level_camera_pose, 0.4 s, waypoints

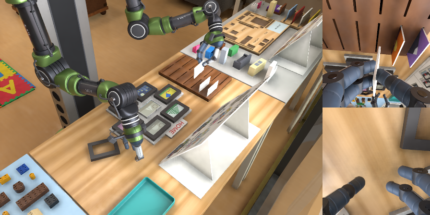R -70 805 567, 0 100 1, -49 -1 87, 37, tips 0 -24 145, 12 38 146, -12 21 147. L 217 718 1010, -37 82 -44, 76 -1 -65, 0, tips 0 6 144, 12 -7 146, -12 -7 146. Base. Camera 839, 2 71 71, 100 -4 0
R483701392500600501451499587037t500500500i500500500m500500500 L554679502463582456576499435000t500500500i500500500m500500500 B500500500

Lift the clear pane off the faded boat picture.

R482705392500600500452500587037 L554680502t500468478i500530481m500530481
